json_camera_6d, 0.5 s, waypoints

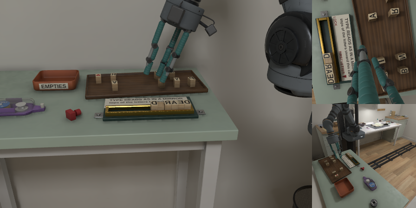R 3 -86 811, -38 87 33, -63 -50 60, 41. Camera 342, 2 -90 -43
{"arm": {"position": [0.003, -0.086, 0.811], "rotation": [-0.681, -0.018, -0.732, -0.628, -0.500, 0.597], "gripper": 0.041}}

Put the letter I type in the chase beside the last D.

{"arm": {"position": [0.009, -0.096, 0.860], "rotation": [-0.661, -0.014, -0.750, -0.645, -0.499, 0.578], "gripper": 0.041}}
